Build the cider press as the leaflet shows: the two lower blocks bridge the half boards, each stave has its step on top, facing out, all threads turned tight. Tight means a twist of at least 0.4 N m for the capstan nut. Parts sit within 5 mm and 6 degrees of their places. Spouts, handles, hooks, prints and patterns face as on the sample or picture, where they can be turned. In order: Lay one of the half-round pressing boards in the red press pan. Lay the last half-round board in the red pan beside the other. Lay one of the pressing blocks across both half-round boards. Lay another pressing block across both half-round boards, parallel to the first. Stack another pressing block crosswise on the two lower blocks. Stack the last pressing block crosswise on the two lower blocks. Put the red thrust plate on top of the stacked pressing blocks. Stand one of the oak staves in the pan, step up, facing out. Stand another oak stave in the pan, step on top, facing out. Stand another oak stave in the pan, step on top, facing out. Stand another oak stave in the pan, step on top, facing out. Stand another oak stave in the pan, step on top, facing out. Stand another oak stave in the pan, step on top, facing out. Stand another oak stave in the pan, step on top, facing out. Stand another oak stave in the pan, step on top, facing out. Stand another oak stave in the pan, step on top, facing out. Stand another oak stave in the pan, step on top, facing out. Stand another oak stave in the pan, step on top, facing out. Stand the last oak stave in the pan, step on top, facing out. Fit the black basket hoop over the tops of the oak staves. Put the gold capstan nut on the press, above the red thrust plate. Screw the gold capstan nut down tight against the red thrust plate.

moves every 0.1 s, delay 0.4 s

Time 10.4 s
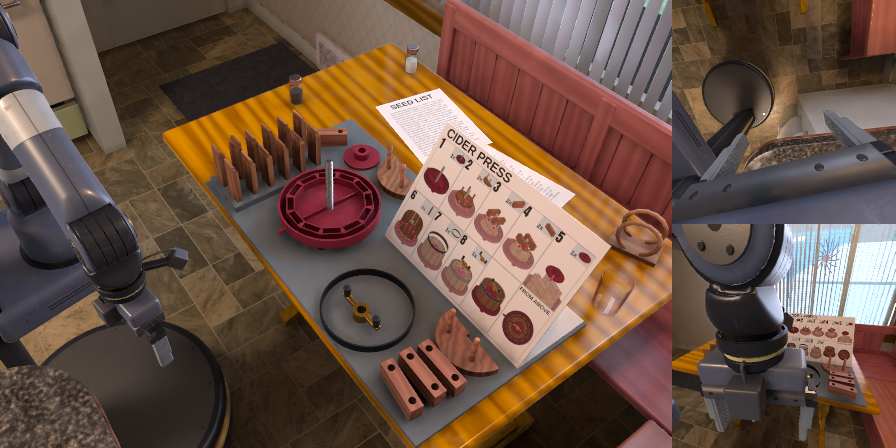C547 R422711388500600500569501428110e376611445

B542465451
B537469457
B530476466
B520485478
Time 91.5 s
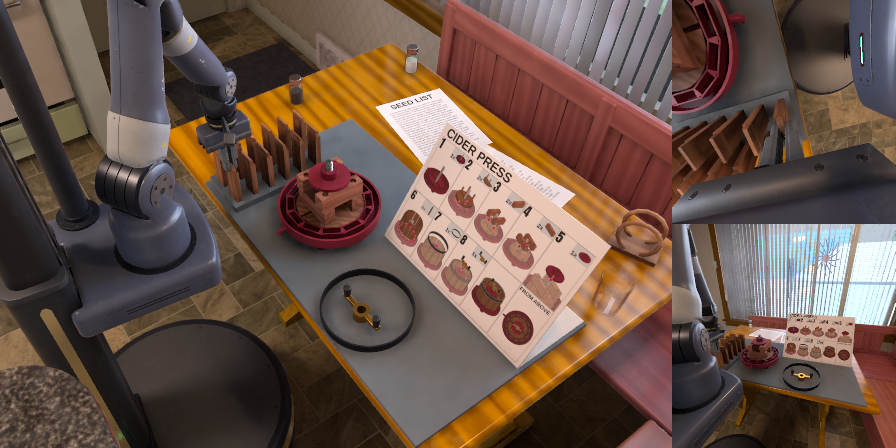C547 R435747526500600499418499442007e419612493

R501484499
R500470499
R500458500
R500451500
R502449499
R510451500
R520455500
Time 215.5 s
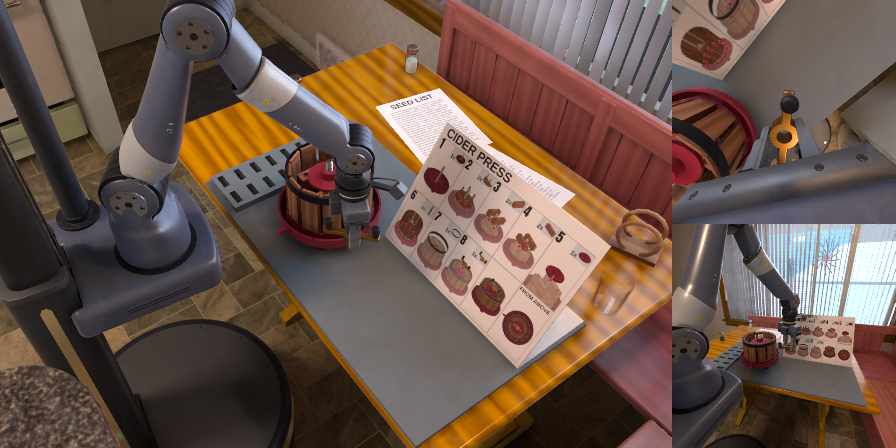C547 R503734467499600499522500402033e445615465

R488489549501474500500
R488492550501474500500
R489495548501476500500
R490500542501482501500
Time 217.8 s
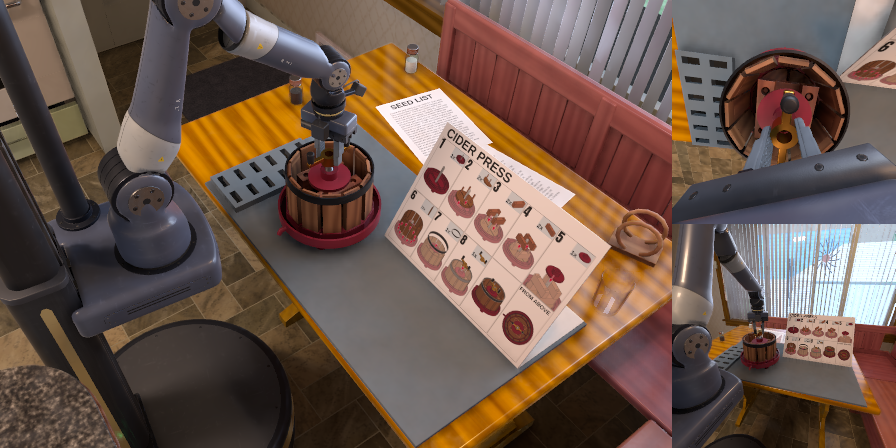C547 R493731514499600500586500448033e440615483

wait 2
R500499500500502500500
R500499500501511500500
R500499499501523500500
R500499499501536500500
R500499499501545500500
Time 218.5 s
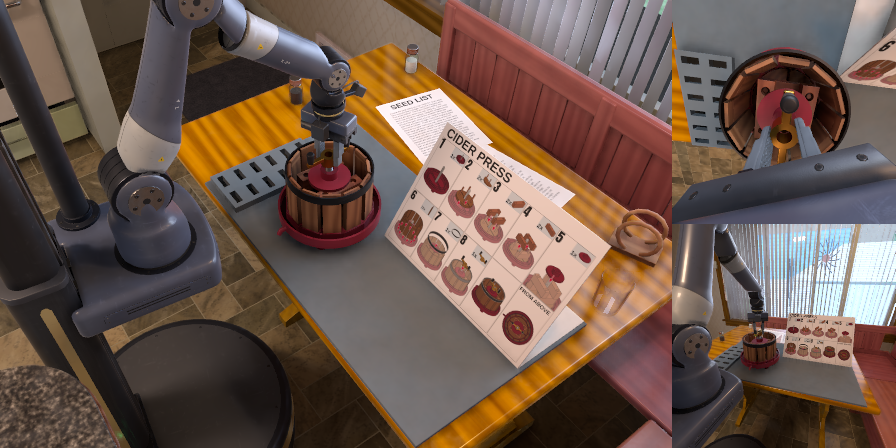C547 R493731514499600499586500448033e440615483

R500499499501550500500
R500499499501551500500
R500499499501551500500
R500499499501550500500
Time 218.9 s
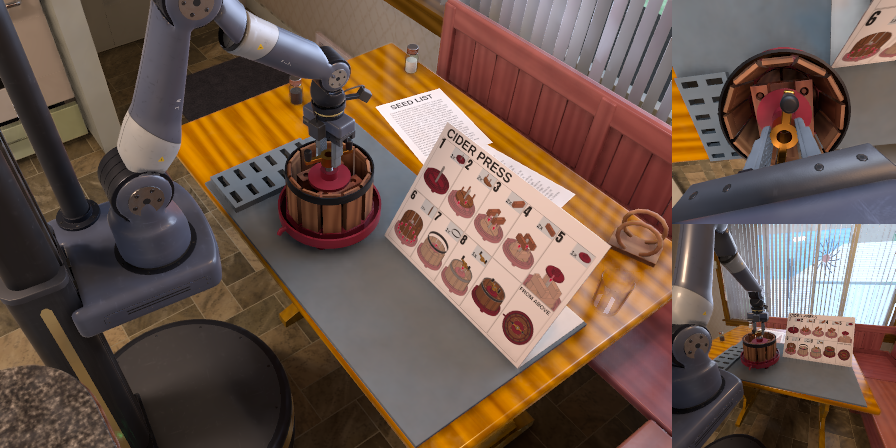C547 R493731514499600500564500424033e440615483

R500499499501550500500
R500499499501550500500
R500499499501551500500
R500499500501551500500
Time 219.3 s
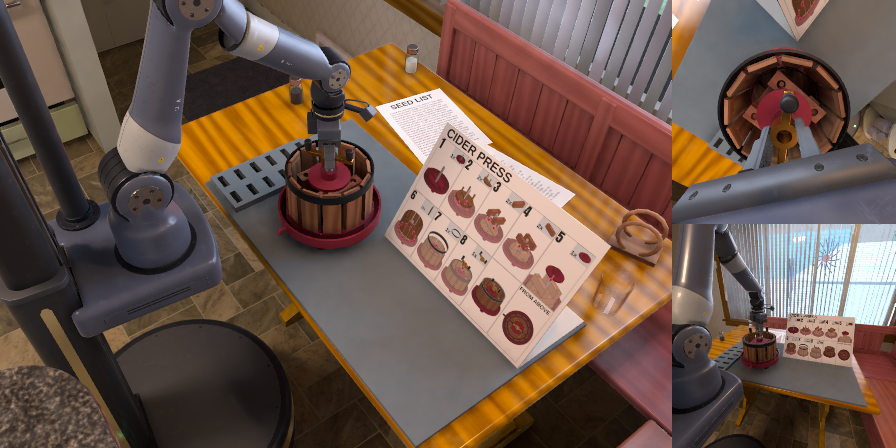C547 R493731513499600500494500400033e440615483

R500499500501550499500
R500499500501549499500
R500499500501541499500
R500499500501530499500
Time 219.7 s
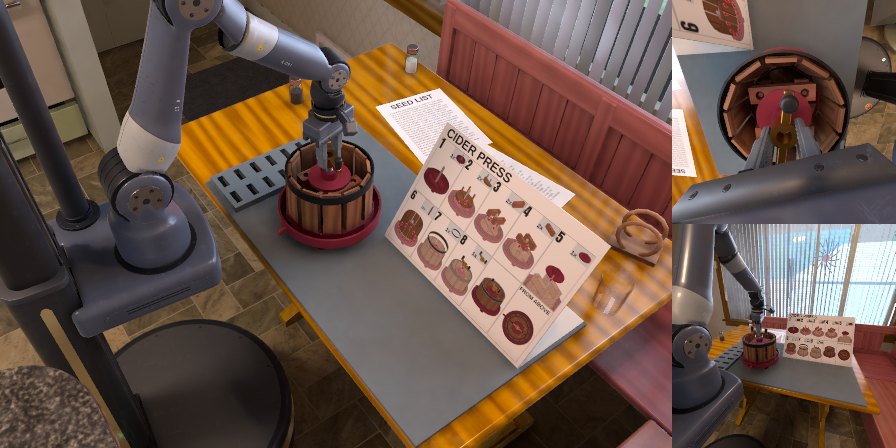C547 R493731513500600500427499432033e440615483

R500499500501516499500
R500499500501505499500
hold
hold
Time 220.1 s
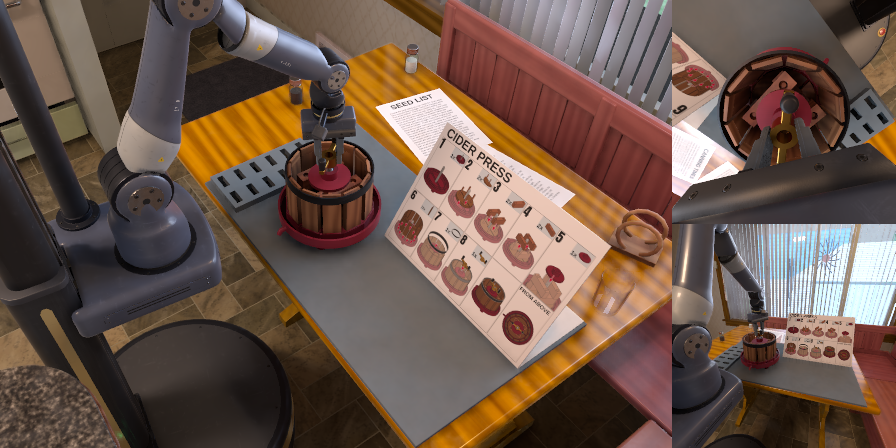C547 R493731513500600500400500495033e439615483

R500499500501500499514
hold
hold
hold
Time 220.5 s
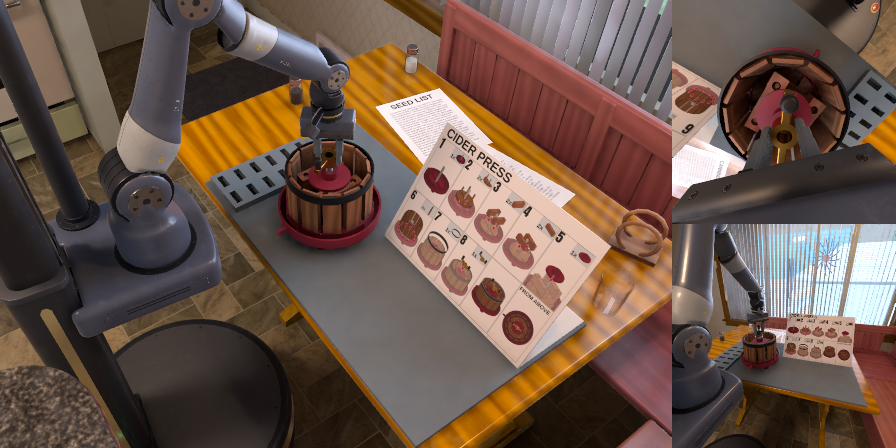C547 R493731513500600500401500510033e439615483

R500497499
R500490499
R499485499
R499485499
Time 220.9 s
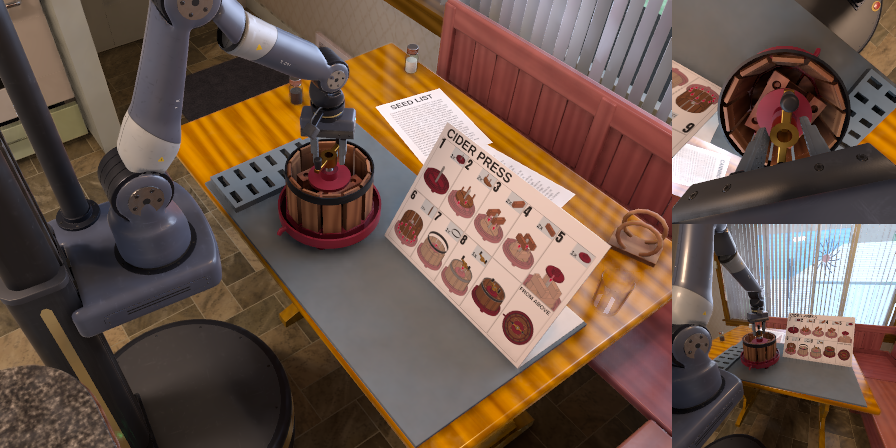C547 R493731513500600500401500510047e439615482

R499489499
R500495500
R500498500
hold
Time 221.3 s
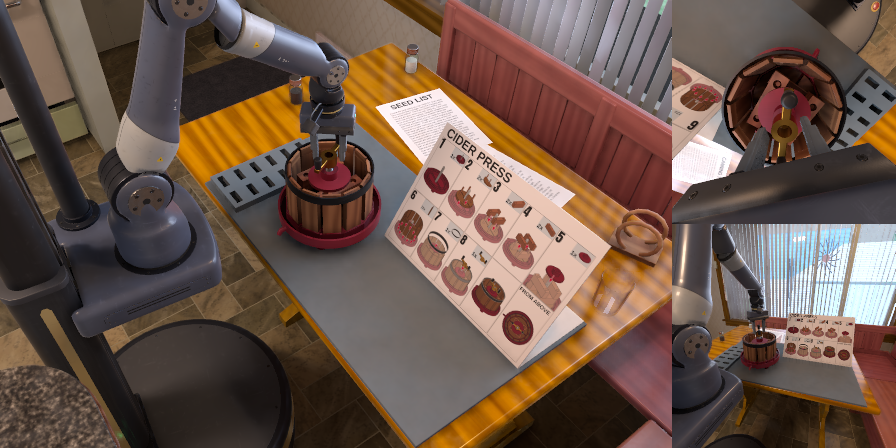C547 R493728513501600500401501510047e437614481

hold
R495500503499499501460
R489500507499498501460
R487500515499497501460
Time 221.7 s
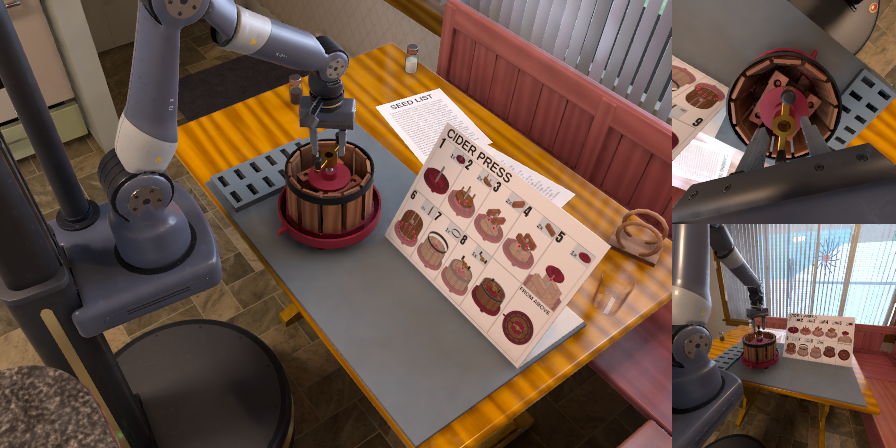C547 R493725513501600500401501510047e436613480

R490499523500496500465
R501500526500495500500
R512500523500494500500
R521500514500493500500
R526500502501491500500
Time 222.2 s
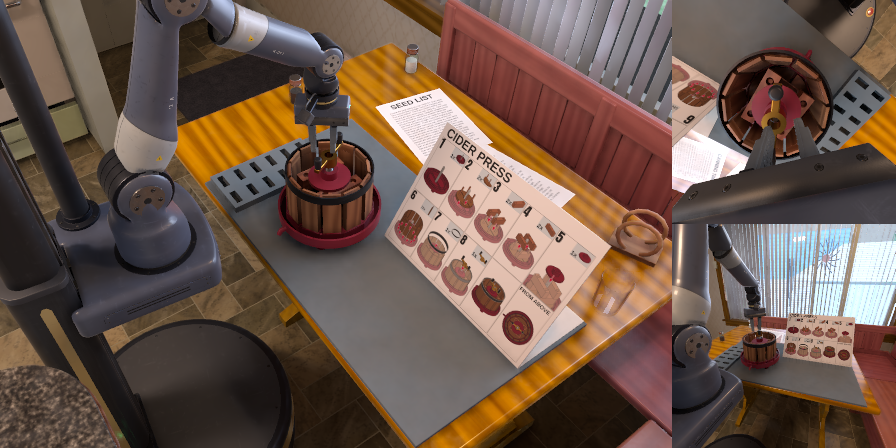C547 R489725517499600499400499507026e435613482

R532500486501490500500
R535500473500490500500
R524500460500489500500
R508500452500488500500
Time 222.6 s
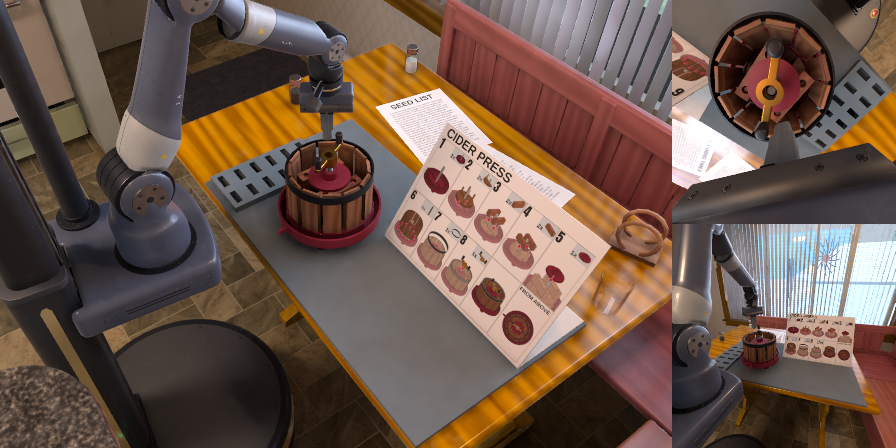C547 R493725527500600499400500498000e439616487

R487499454500487500500
R472500461500486500500
R459500476500486500500
R453500493500486500500
